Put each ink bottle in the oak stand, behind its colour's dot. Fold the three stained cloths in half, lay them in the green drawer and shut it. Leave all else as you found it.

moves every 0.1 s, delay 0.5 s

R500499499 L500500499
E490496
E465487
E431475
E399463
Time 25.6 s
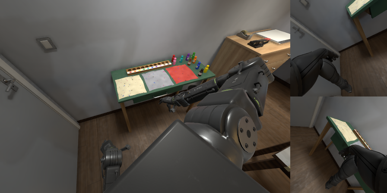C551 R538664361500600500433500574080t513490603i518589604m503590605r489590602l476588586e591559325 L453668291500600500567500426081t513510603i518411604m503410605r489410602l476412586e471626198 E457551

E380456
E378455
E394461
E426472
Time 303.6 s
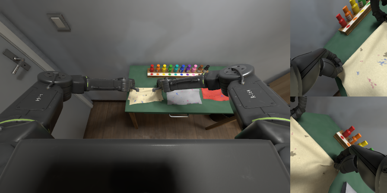C562 R527668361500600500487500599000t514537603i519548605m504545604r492536547l482535542e579575307 L477668361500600500484500401000t514462601i519451605m505454603r492464547l482465543e421580306 E500562

hold
Rt501516493
Rt500511496i499492497m500495498r500500501l500500501
R500499499t499500500i500497499m501501500r500499503l501498504 Li499509497
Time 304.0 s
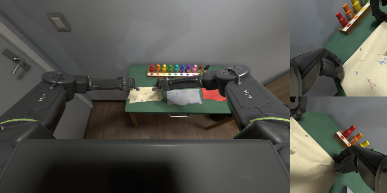C562 R527669363500600501487499599000t514537603i519548605m504545604r492536547l482535542e578576307 L477669363500600500484500401000t514462601i519451605m505454603r492464547l482465543e422581306 E500562

R500498499t499492501i500502500m501505501r500498507l501498506 Lt500494498i499507498m500503499r500500501l500500501
Rt498491501i500502500r500499504 L500498499t499503501i500502500m500499501r500501505l501502504
Rt499491501m500504501 Lt498509503i500499501m501496502
Ri500502500m500502500r500500502l500500502 Lt498512503i501497501m501494502r500501506l500501505
R500499499i500503500m500502500 Lt499510502i501496500r500501504
R500498499m500502500 Ll500500503
Rt500499500r500500501 Lt500502500l500500501
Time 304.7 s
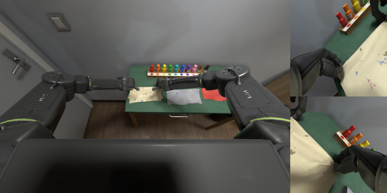C562 R527669363500600501487499599005t513532604i520549605m505549605r492534553l482533548e578576307 L477669363500600500484500401000t514462602i519451605m505453604r492465549l482466544e422581306 E500562

Rt500497500i500502500m500502500 Lt500502500i500498500m500498500r500500501
Ri500502500m500502500 L500498499t500502500i500497500m500497500
Rm500502500
hold
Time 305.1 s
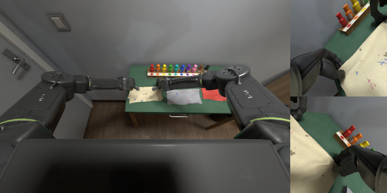C562 R527669363500600501487499599012t513527604i520552605m505552605r492534554l482533550e578576307 L477669363500600500484500401013t513474605i520448605m506448605r492466555l482467549e422581306 E500562

Rt500498500i500502500m500502500 Lt500503500i500498500m500498500
R500498499t500497500i500503500m500503500 Lm500498500
Rm500502500 L500498498
hold
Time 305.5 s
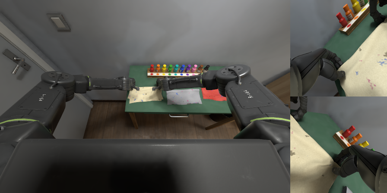C562 R527668363500600501487499599017t512524604i520554605m505554605r492534555l482533550e578576307 L477668363500600500484500401018t513476605i520445605m506445605r492466555l482467550e422581306 E500562

Rt500498500i500502500m500502500 Lt500502500i500498500m500498500
Rt500497500i500502500 L500499499t500503500i500497500m500497500
R501498499t500498500m500502500
hold
R500498499 L500498499
